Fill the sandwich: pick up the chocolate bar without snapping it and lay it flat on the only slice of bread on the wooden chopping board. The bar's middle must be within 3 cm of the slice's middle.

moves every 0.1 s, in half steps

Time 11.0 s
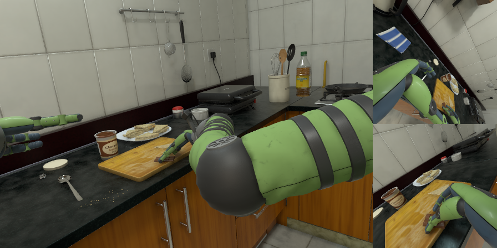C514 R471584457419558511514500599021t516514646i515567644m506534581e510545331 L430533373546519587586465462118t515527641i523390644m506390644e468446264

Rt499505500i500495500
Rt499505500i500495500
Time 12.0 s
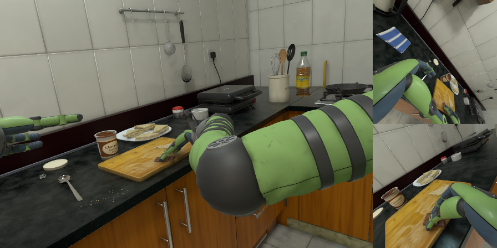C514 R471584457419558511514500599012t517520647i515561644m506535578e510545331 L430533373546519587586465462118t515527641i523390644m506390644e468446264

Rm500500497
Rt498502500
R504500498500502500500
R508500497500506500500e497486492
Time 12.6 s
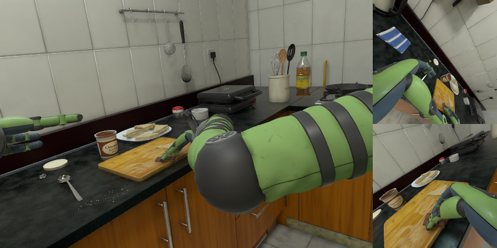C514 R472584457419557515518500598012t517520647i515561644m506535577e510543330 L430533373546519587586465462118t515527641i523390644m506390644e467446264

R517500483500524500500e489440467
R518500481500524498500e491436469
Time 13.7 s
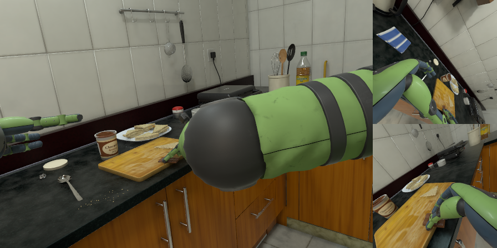C514 R475584454423557529535500594012t517520647i515561644m506535577e508530322 L430533373546519587586465463118t515527641i523390644m506390644e467446264

R502490502494506501500t500499500i500501500m500500499
R502486500488512503500m500500499
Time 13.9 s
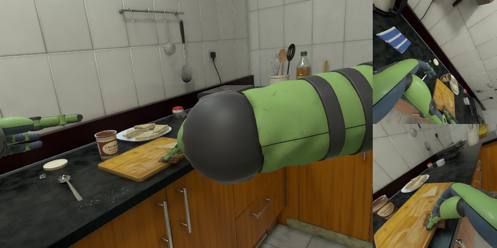C514 R475584454424557530537502593013t517520647i515561644m506535578e508528322 L430533373546519587586465463118t515527641i523390644m506390644e467446264

R502482500482518504500t500498500i500503500m500499500
R502480498477524506500t498501500i500499500m500499503
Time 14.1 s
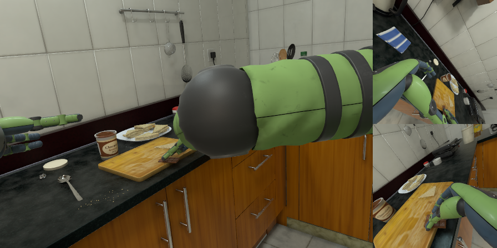C514 R475582454425558531543508590014t517519647i515562644m506534578e507520323 L430533373546519587586465462118t515527641i523390644m506390644e467446264

R504480498473528506500i500499500m500500502
R504480498469530507500m500500502
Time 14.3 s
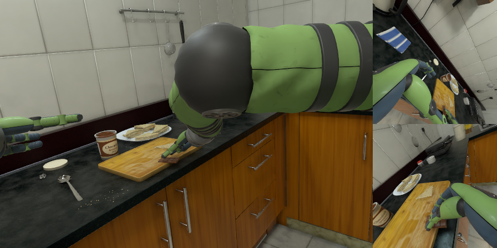C514 R476581454426559533550516585013t516520647i515561644m506534579e508509326 L430533373546519587586465462118t515527641i523390644m506390644e467446264

R504478498467530507500m501499502
R504476496467530507500
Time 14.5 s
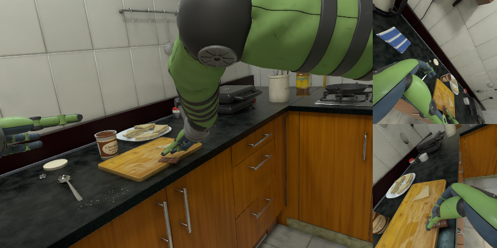C514 R476579454427560534557525578013t517520647i515561644m506534580e510495331 L430533373546518587586465462118t515527641i523390644m506390644e467446264

R506472495467530507500
R506470495467532507500
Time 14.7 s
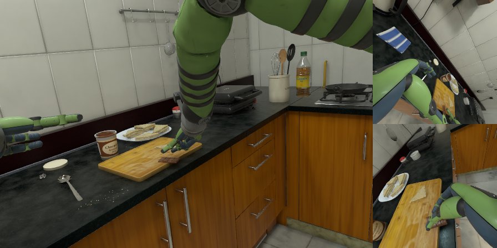C514 R476578453429562534563534570012t517520647i515561644m507534580e515480340 L430533373546518587586465462118t515527641i523390644m506390644e467446264

R508470495467532507500
R508470495469530507500
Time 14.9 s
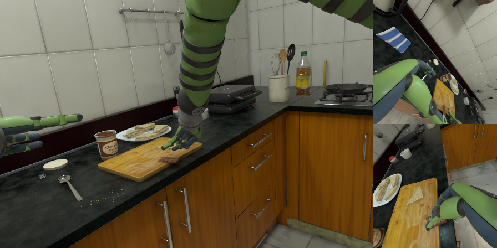C514 R477575453431563536569542559012t517520647i515561644m507534580e524467351 L430533373546519587586465462118t515527641i523390644m506390644e467446264

R510470495469530507500t498501499m500500501
R515472493467530507500
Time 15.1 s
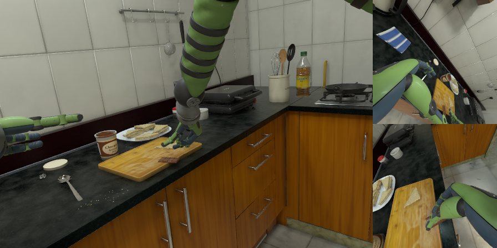C514 R478573453433565536573548549011t517521647i515561644m506534580e532459361 L430533373546519587586465463118t515527641i523390644m506390644e467446264

R517474491467532507500m500500502
R521478490467530507500
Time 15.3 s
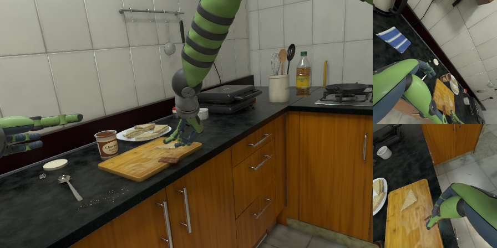C514 R480571452435567536576554537010t517523647i515561644m506535581e541455369 L430533374546519587586465463118t515527641i523390644m506390644e467446264

R521486486467530507500
R525494486467530507500e566494570
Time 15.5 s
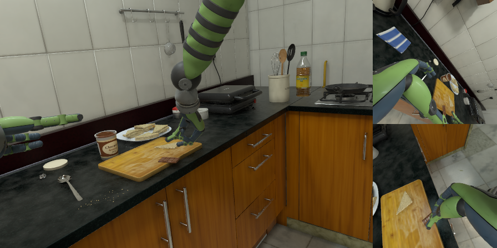C514 R481570451437569536577559524010t517523647i515561644m506535581e546453375 L430533374546519587586465462118t515527641i523390644m506390644e467446264

R523506488467532509500e560506573
R519516492467532509500t499498499e552518575
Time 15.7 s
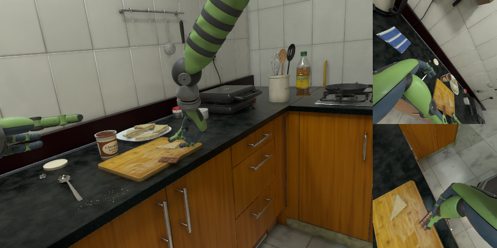C514 R483571450438571535577562510010t517523647i515561644m506535581e552453381 L430533374546519587586465463118t515527641i523390644m506390644e468446264

R510524495467530509500e538528571
R504532498467530507500e530540571
